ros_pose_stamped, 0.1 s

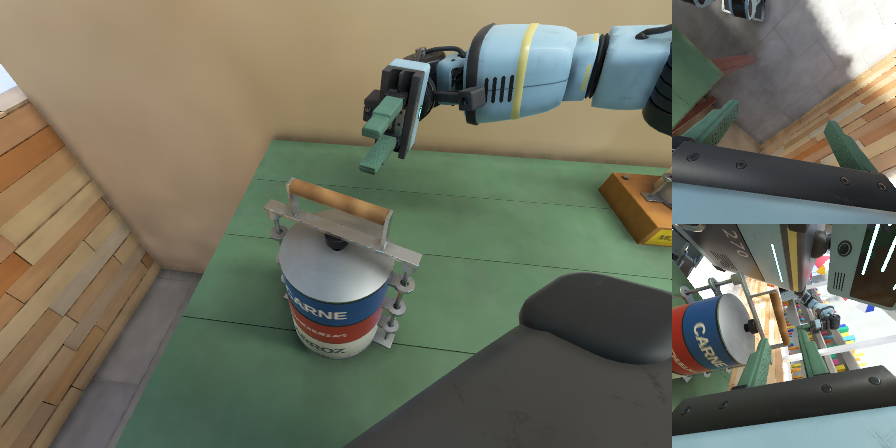R 443 -216 252, -56 83 0, 0 0 100, 36. L 327 376 288, 0 0 -100, 0 100 0, 110. Base. Head -29 47. Camera 211 -39 438, 59 -33 -74, -49 -87 0
right_pose: {position: {x: 0.4433, y: -0.2161, z: 0.2518}, orientation: {x: 0.206, y: -0.676, z: -0.676, w: 0.208}}
right_gripper: {position: 0.0358}
left_pose: {position: {x: 0.3269, y: 0.3765, z: 0.2878}, orientation: {x: 0.000, y: -1.000, z: 0.000, w: 0.000}}
left_gripper: {position: 0.1100}
base: {forward: 0.0000, left: 0.0000, turn_left: 0.000}
head: {pan: -0.510, tilt: 0.827}

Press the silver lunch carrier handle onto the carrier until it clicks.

finished: true
